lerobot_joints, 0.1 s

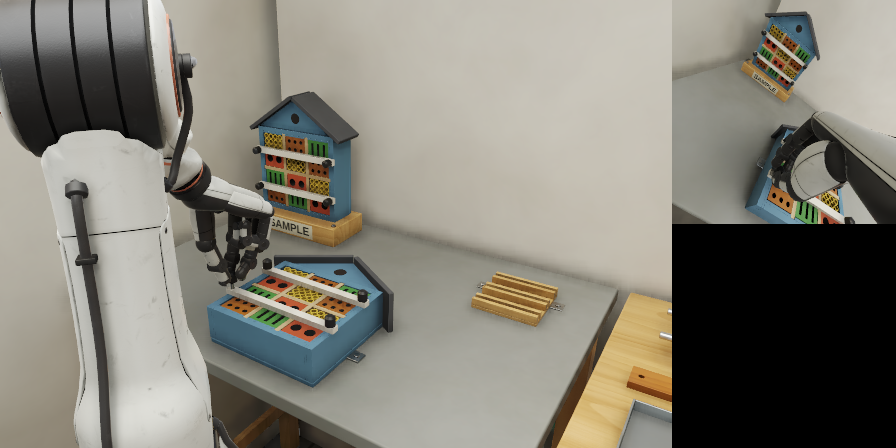R joints -60 -3 119 -54 53 59, 387 402 935, 0 0 -100, 98 20 0, 4, tips 21 52 177, 34 76 179, 9 78 177, -15 61 80, -31 59 72. Torso joints 392. Base. Camera -73 -354 1384, 63 67 -39, 73 -69 -2
{"j1.pos": -60.4, "j2.pos": -3.4, "j3.pos": 119.0, "j4.pos": -53.6, "j5.pos": 52.9, "j6.pos": 58.9, "grip.pos": 3, "thumb_x.pos": 21.1, "thumb_y.pos": 51.7, "thumb_z.pos": 176.8, "index_x.pos": 34.0, "index_y.pos": 76.3, "index_z.pos": 178.9, "middle_x.pos": 8.5, "middle_y.pos": 78.2, "middle_z.pos": 177.1, "ring_x.pos": -14.8, "ring_y.pos": 61.5, "ring_z.pos": 79.5, "little_x.pos": -31.3, "little_y.pos": 59.1, "little_z.pos": 72.2, "t1.pos": 392.4, "forward.pos": 0.0, "left.pos": 0.0, "turn_left.pos": 0.0}

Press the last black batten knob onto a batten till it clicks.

{"j1.pos": -60.5, "j2.pos": -3.2, "j3.pos": 119.4, "j4.pos": -53.9, "j5.pos": 52.3, "j6.pos": 59.7, "grip.pos": 0, "thumb_x.pos": 25.1, "thumb_y.pos": 72.7, "thumb_z.pos": 169.8, "index_x.pos": 30.2, "index_y.pos": 61.6, "index_z.pos": 173.1, "middle_x.pos": 8.5, "middle_y.pos": 70.2, "middle_z.pos": 174.1, "ring_x.pos": -15.0, "ring_y.pos": 61.7, "ring_z.pos": 79.0, "little_x.pos": -30.7, "little_y.pos": 59.0, "little_z.pos": 72.8, "t1.pos": 392.3, "forward.pos": 0.1, "left.pos": 0.0, "turn_left.pos": 0.0}
